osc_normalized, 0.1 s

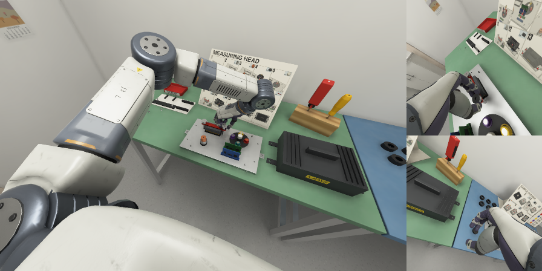R 396 -456 187, 0 0 -100, 98 -21 0, 28, tips 15 26 125, 24 68 125, 7 68 125, -10 40 66, -21 40 60. L 561 110 74, 0 0 -100, -7 -100 0, 18, tips 16 -30 124, 23 -62 126, 6 -63 125, -10 -40 64, -21 -40 57. Base. Head 23 49. Camera 123 30 506, 60 26 -76, 39 -92 0

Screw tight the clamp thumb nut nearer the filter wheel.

[0.000, 0.000, 0.000, 0.000, 0.000, 0.000, 0.43, 0.000, 0.000, 0.000, 0.000, 0.000, 0.000, 0.000, 0.000, 0.000, 0.000, 0.000, 0.000, 0.000, 0.000, 0.000, 0.003, -0.002, -0.002, 0.001, 0.002, -0.332, 0.95, 0.001, -0.009, -0.004, -0.001, 0.007, -0.001, -0.003, 0.007, -0.001, 0.000, 0.001, -0.007, 0.006, -0.004, -0.005, 0.000, 0.000, 0.000, 0.000, 0.000]
